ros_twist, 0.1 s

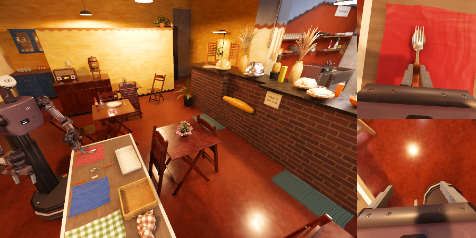R 390 -382 128, 4 -21 -98, -98 -18 0, 110. L 488 71 31, 34 25 -91, 59 -81 0, 15. Base. Camera 1619 -957 1065, -14 86 -49, 99 15 -1

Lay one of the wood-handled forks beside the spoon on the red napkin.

right_twist: {linear: {x: 0.000, y: 0.000, z: 0.000}, angular: {x: 0.00, y: 0.00, z: 0.00}}
right_gripper: {position: 0.110}
left_twist: {linear: {x: -0.001, y: 0.000, z: 0.000}, angular: {x: 0.01, y: -0.08, z: 0.00}}
left_gripper: {position: 0.032}
cmd_vel: {linear: {x: 0.000, y: 0.000}, angular: {z: 0.00}}
